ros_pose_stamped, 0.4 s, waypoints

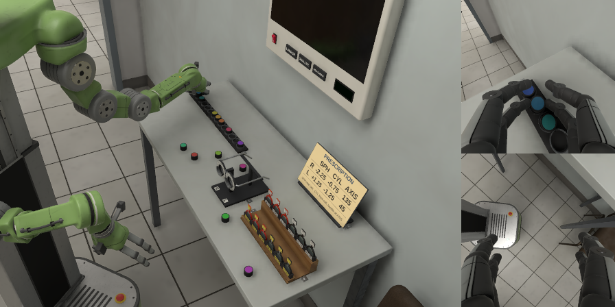R 384 -40 105, 4 31 -95, 99 12 9, 126, tips 18 -74 147, 18 74 147, -18 74 147, -18 -74 147. L 123 885 50, -22 69 -68, 95 30 0, 21, tips 18 18 146, 18 -18 146, -18 -19 147, -18 19 147. Base. Camera 945 -613 1100, -31 70 -64, 91 42 3
right_pose: {position: {x: 0.3835, y: -0.0404, z: 0.1051}, orientation: {x: -0.650, y: -0.743, z: -0.133, w: 0.086}}
right_gripper: {position: 0.1261}
right_thumb: {thumb_x: 0.0184, thumb_y: -0.0738, thumb_z: 0.1467}
right_index: {index_x: 0.0184, index_y: 0.0737, index_z: 0.1467}
right_middle: {middle_x: -0.0184, middle_y: 0.0737, middle_z: 0.1467}
right_ring: {ring_x: -0.0184, ring_y: -0.0737, ring_z: 0.1467}
left_pose: {position: {x: 0.1227, y: 0.8855, z: 0.0497}, orientation: {x: -0.541, y: -0.741, z: -0.234, w: 0.321}}
left_gripper: {position: 0.0205}
left_thumb: {thumb_x: 0.0184, thumb_y: 0.0184, thumb_z: 0.1464}
left_index: {index_x: 0.0184, index_y: -0.0181, index_z: 0.1462}
left_middle: {middle_x: -0.0184, middle_y: -0.0193, middle_z: 0.1470}
left_ring: {ring_x: -0.0184, ring_y: 0.0189, ring_z: 0.1473}
base: {forward: 0.0000, left: 0.0000, turn_left: 0.000}

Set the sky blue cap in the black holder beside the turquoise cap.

left_pose: {position: {x: 0.1227, y: 0.8854, z: 0.0391}, orientation: {x: -0.541, y: -0.741, z: -0.234, w: 0.321}}
left_gripper: {position: 0.0360}
left_thumb: {thumb_x: 0.0184, thumb_y: 0.0264, thumb_z: 0.1468}
left_index: {index_x: 0.0184, index_y: -0.0260, index_z: 0.1467}
left_middle: {middle_x: -0.0184, middle_y: -0.0183, middle_z: 0.1436}
left_ring: {ring_x: -0.0184, ring_y: 0.0181, ring_z: 0.1439}
base: {forward: -0.0002, left: 0.0000, turn_left: 0.000}
